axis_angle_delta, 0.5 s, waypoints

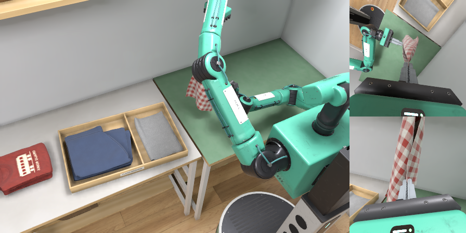R 606 108 1055, 99 17 0, 16 -93 33, 2. L 658 113 1325, 0 0 -100, 93 36 0, 2. Base. Camera -338 843 2166, 57 -31 -76, -45 -89 3

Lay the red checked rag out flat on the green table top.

right position: -0.3 -2.4 0.8; rotation: 0.52 0.40 0.76 10.9; gripper: 0.0
left position: 0.0 0.4 -0.3; rotation: -0.82 -0.31 -0.47 3.9; gripper: 0.0
base: 0.0 0.0 0.0
